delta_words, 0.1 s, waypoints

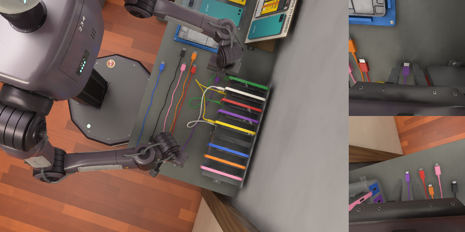R -7 1273 -30, 12 96 -25, -87 22 43, 21. L 169 1319 302, -5 99 -13, 94 0 -33, 28. Base. Camera 1334, 0 99 10, 100 0 0

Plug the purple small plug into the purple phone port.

R down 1 tipaway 0 close 1 L right 0 tipaway 0 close 28 B500500500
